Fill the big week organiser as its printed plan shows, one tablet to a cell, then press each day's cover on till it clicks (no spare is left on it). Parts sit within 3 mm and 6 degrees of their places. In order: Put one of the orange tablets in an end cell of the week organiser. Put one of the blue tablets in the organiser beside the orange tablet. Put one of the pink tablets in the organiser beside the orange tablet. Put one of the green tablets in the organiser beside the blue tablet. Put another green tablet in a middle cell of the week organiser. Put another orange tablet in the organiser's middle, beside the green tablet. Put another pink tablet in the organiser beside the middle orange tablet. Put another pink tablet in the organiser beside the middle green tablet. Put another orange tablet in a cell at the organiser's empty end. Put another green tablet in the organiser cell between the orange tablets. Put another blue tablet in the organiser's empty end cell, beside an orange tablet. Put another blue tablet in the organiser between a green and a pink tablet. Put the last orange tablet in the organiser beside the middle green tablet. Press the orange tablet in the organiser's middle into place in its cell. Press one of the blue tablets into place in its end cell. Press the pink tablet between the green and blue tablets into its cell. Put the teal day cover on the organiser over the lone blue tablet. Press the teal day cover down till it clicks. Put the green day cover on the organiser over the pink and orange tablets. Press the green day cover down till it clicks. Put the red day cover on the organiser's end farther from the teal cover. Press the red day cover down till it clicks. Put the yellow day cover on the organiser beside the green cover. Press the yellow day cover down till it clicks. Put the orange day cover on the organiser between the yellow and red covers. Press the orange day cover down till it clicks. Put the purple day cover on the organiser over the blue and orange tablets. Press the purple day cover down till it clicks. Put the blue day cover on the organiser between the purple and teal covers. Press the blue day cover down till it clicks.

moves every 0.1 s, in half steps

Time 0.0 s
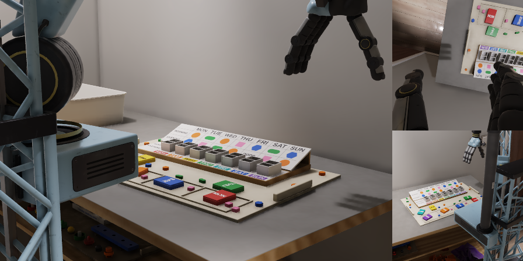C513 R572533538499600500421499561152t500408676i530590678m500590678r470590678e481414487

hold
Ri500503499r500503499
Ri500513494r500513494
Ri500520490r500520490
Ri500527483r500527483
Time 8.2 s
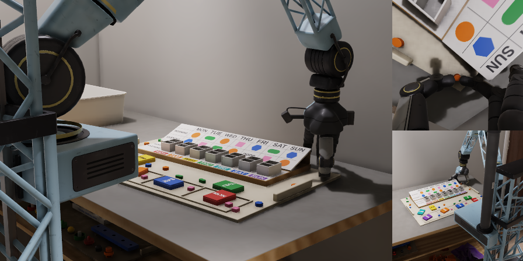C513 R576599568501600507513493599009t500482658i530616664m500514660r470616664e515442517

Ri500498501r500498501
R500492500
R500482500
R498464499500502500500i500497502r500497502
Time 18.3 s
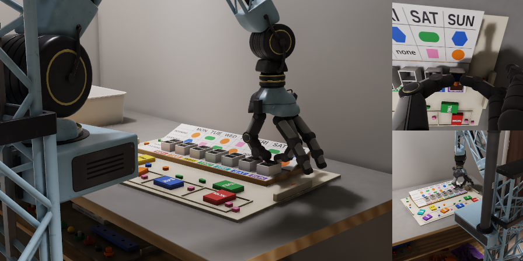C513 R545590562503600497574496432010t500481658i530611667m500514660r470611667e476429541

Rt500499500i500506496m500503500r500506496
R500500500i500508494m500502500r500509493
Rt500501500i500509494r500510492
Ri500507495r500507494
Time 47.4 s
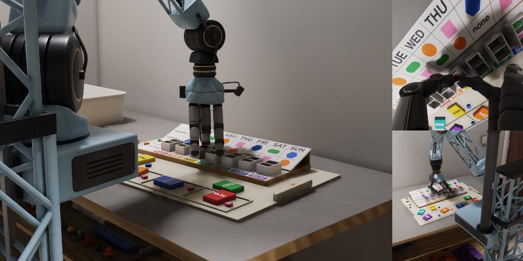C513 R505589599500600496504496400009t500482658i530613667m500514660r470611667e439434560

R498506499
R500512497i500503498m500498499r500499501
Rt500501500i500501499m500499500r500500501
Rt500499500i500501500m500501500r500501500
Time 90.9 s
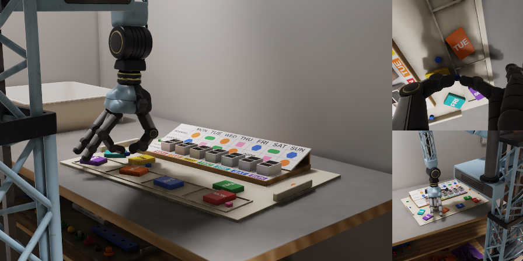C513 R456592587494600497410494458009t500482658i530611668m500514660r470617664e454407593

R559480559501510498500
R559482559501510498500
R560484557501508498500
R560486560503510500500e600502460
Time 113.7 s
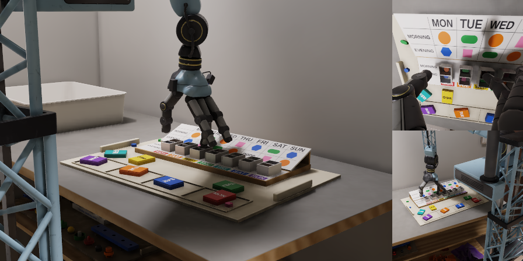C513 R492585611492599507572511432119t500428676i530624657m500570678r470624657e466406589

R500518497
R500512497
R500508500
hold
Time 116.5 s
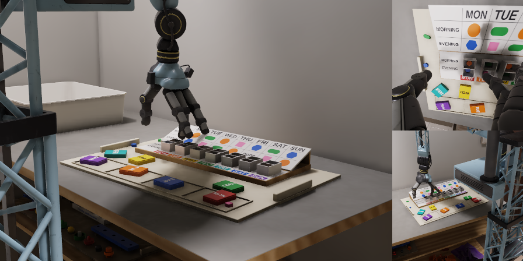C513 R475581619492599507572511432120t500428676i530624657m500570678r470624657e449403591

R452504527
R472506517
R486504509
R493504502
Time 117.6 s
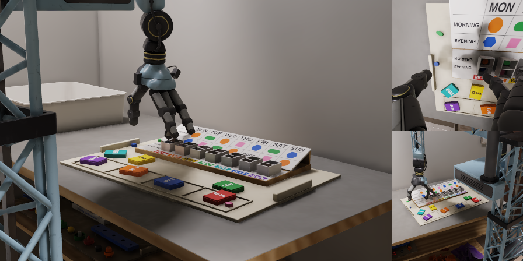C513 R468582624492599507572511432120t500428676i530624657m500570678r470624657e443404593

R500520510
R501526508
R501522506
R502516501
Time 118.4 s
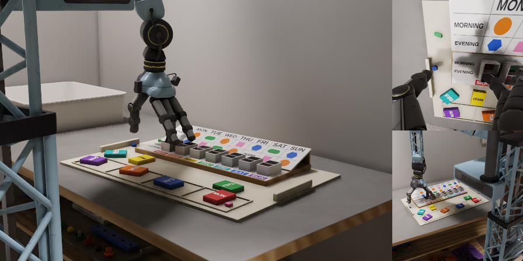C513 R468588625493600506573510432120t500427676i530624657m500571678r470623658e443410595

R500504500493500510500r500501499
R500504500490500513500
R498504499490500513500
Rm500499500
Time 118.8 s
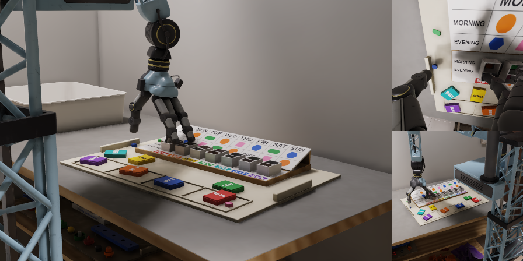C513 R468588625486599499572509431121t500427676i530624657m500572678r470625656e439413597

R501502498498500506500m500498500
R501498498
R500494500m500499501
R502484501506500499500m500499501
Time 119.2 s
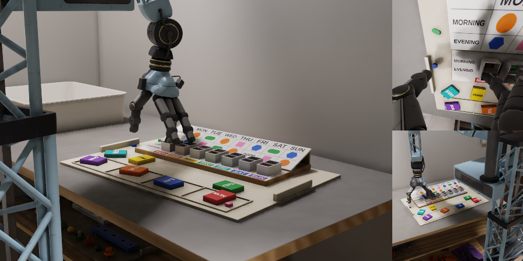C513 R468587625485599499572510431120t500427676i530624657m500571678r470625657e439413597

R502476501508502496500
R498474496512502491500
R494478491511500488500e512458481
R496486489509500492500e508470486
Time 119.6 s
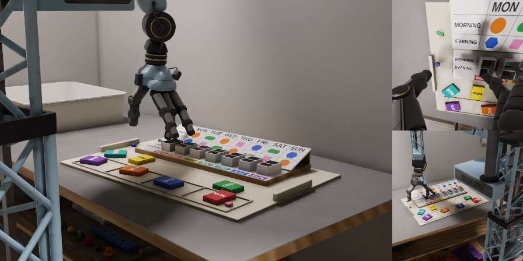C513 R468582624491599506572511432120t500427676i530624657m500570678r470625657e442406594

R499492494504500495500e505486494
Re501498498
hold
hold
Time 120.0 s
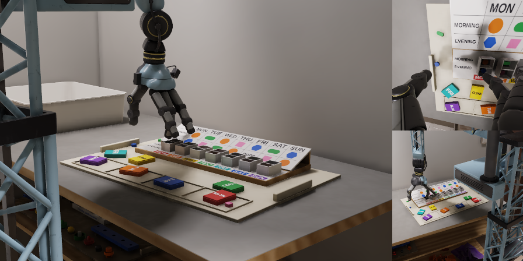C513 R468582624492599507572510432120t500427676i530624657m500570678r470625657e442404593

hold
hold
R508496493
R516490485
R531492471
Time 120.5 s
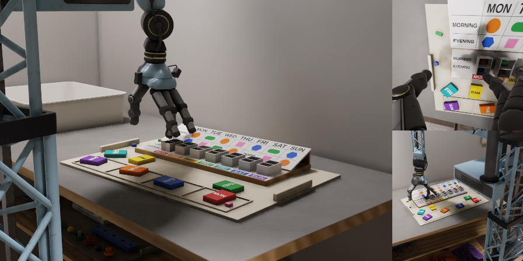C513 R469581623493599507573510432120t500427676i530624657m500570678r470625657e444403592

R541496461
R541504461e554494491
R533506469e543498492
R519506482500498500500e527504498
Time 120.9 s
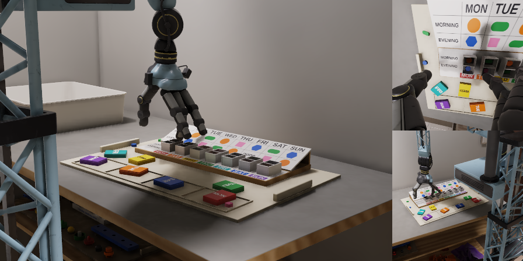C513 R477581616492599507572511432120t500427676i530624657m500570678r470625657e454402590

R510506490e514504498
hold
hold
hold
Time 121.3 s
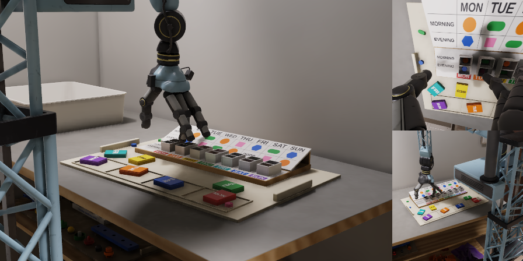C513 R478582615492599507573511433120t500427676i530624657m500570678r470625657e456402590

hold
hold
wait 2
R504510508500508500500
R506520515500514500500
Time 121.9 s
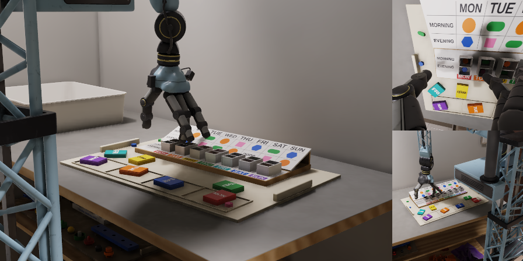C513 R478583615493599508571511430120t500427676i530624657m500570678r470625657e455403590

R504526511500512500500
R502522504
R500518497
R498512499
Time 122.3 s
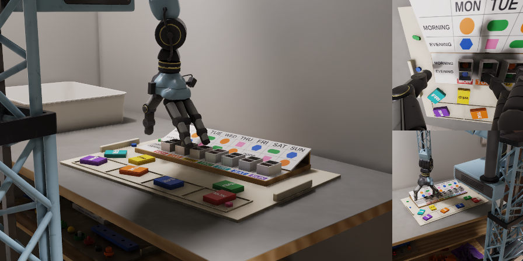C513 R479587616493599508568510428120t500427676i530624657m500570678r470625657e457407592

hold
hold
R498504499500494503500
R498504496500488503500
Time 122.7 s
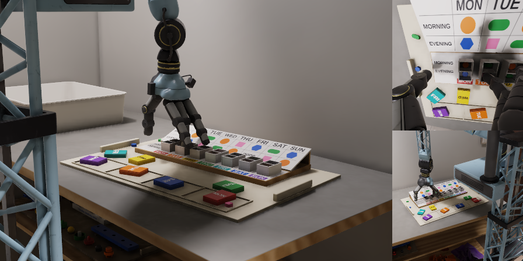C513 R478588616493600507569510428120t500427676i530624657m500571678r470625657e456407593

R498504496502482501500
R498504496502484501500
R500504497503488502500
R498502499
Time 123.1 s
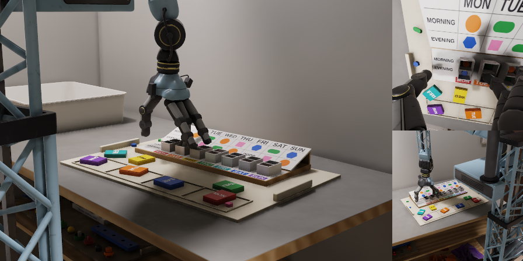C513 R478588615493600506576509436120t500427676i530624657m500570678r470625657e456407592

R500498500
R500494500
R500486500
R498476499502502501500
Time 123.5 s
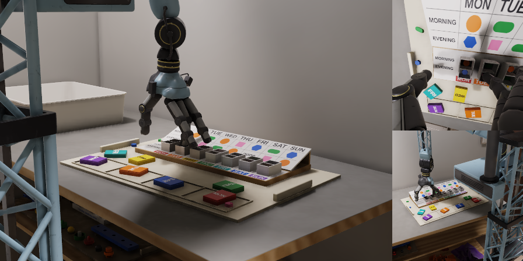C513 R478586615492599507576511436120t500427676i530624657m500570678r470625657e458406591

R500472497500506500500
R500476497499512502500
R500486500
hold
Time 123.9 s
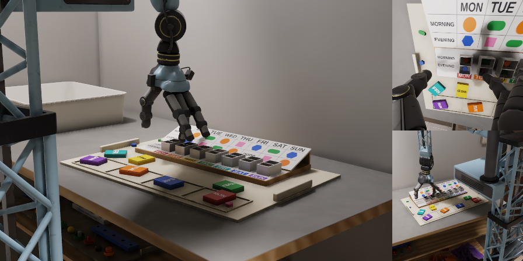C513 R478582615492599507572511432120t500427676i530624657m500570678r470625657e456402590

hold
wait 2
R494500498498504499500t500503500m500498500
R487498498498510499500t500507500m500494500
R482498497498512499500t500510500m500491500
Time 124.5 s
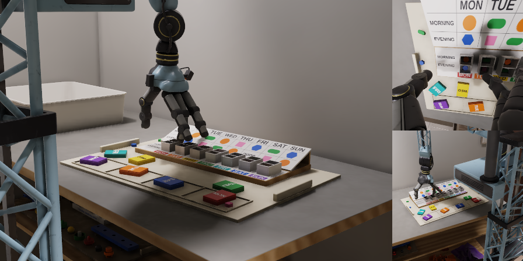C513 R477582615492599507570510430115t500430676i530624657m500568678r470625657e454402590

R484500498498512499500t500510500m500489500
R478506496496516499500t500508500m500489500
R470510497494522498500t500506500m500489500
R462512497494526498500t500505500m500489500
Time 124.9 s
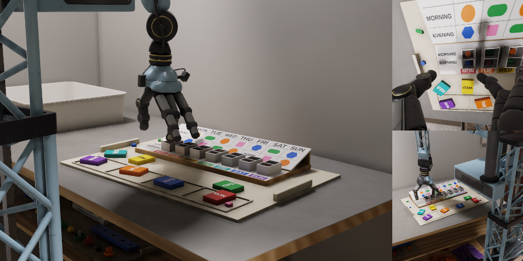C513 R472583614494600505562508422092t500439676i530624657m500555678r470625657e447403592

R464512495494526498500t500507500m500489495
R463514493491528498500t500508500m500488490
R458518493490530500500t500509500m500489486
R452520494490532500500t500509497m500490487
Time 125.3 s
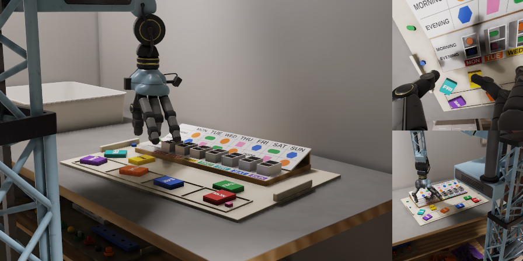C513 R466585613495600501548503412071t500446676i530624657m500540671r470625657e434407594

R455520494493532500500t500510491m500497492
R459518495493530500500t500511487m500498496
R462516494493528500500t500510485m500499499
R464516495493526502500t500507494i500500501m500498499r500499501
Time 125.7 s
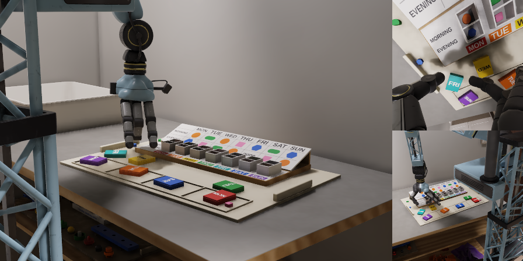C513 R456589612495600496525497403049t500462664i530624657m500534660r470625657e422412596

R465516494493524502500t500498504i500495504m500496499r500494505e455524504
R472514497496520502500t500497502i500501500m500499500r500500501
R477512498496516502500t500501496
R482510497496514502500t500501498i500502499m500499500
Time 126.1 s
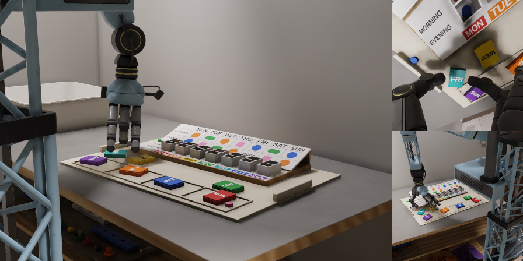C513 R450592611493600493511494401046t500462662i530624657m500532660r470623658e415416596

R487508498496512502500t500501499i500495504m500498499r500496503
R488506499497508500500t500502498i500499500m500501500r500501499
R491506498500506500500i500501499
R496504499
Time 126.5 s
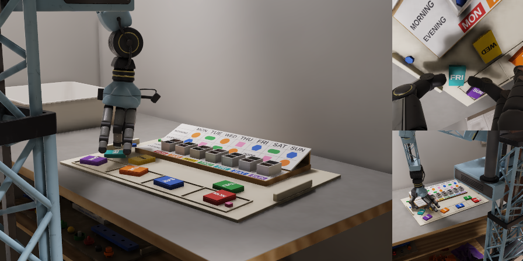C513 R447594611492599492504492400044t500464659i530623658m500532660r470623658e412418597

R498502499500502500500
hold
hold
hold
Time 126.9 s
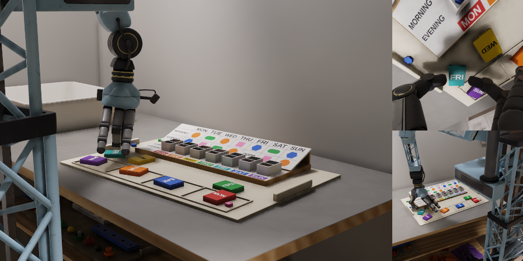C513 R447594610492599492503492400044t500465658i530624657m500532660r470624657e412418597

Rt500502500m500499500
hold
hold
hold
R500512500
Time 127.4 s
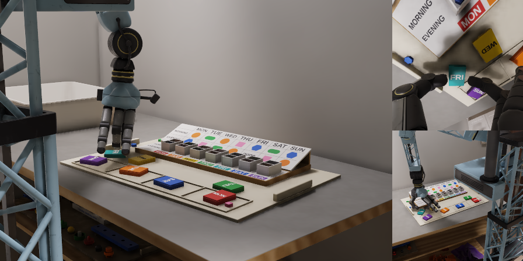C513 R447594610492599492503492400042t500467658i530624657m500531660r470624657e412418597

R500524500500502500500
R500526500
R500516500
R500506500
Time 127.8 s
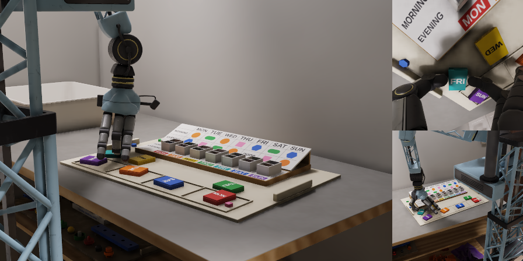C513 R447598611492599492502492400041t500467658i530624657m500531660r470624657e413422598

hold
hold
Rt500502500m500499500
Rt500505500m500495500
Rt500505500
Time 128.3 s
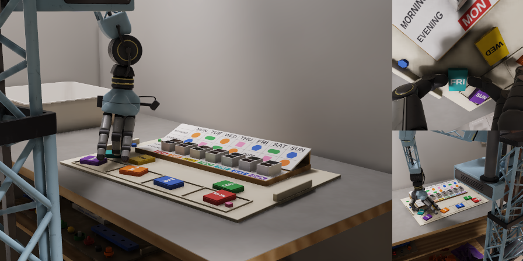C513 R447599611492599492502492400038t500469658i530624657m500530660r470624657e414422598

Rt500504500m500495501
Rt500499499m500499499
Rt500500499i500495504m500497499r500496504
Ri500493506r500494505
Rt500502499i500492506m500497499r500493506
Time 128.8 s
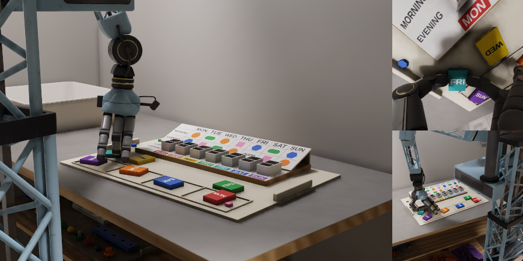C513 R447598610492599492502492400035t500470658i530621660m500528660r470621660e414422598

Ri500493506r500493505
Ri500493505r500493505
Rr500494504
Rr500496503
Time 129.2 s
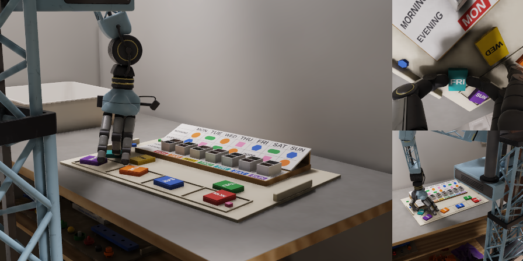C513 R447598610492599492502492400034t500470658i530612667m500528660r470613666e414422598

R504492498i500499501
R511476496500498500500
R530460487500492500500
R557452477500482500500e532460491
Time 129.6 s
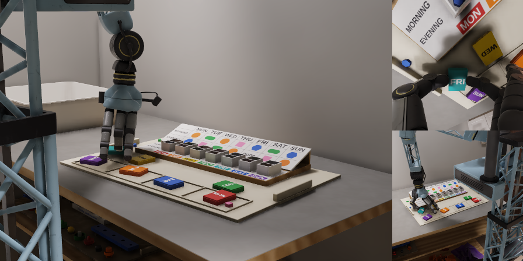C513 R449594610492599492504492400034t500470657i530611668m500527660r470611668e415418597

R586456464499474502500e556464495
R608464458499468502500e577470497
R624472450500464500500e591478498
R628480448500462500500e600484497
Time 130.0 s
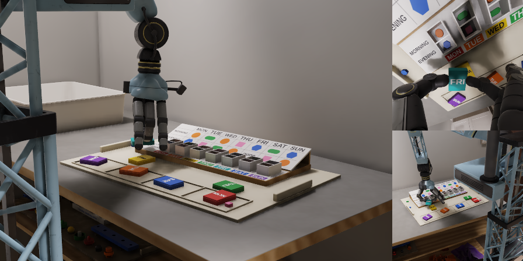C513 R469587602494599491525492403034t500470657i530611668m500527660r470611668e429412596

R628486448500462500500e601492495
R628492448498462499500e603496492
R628494448498462499500e604498488
R628496448498462499500e604500485
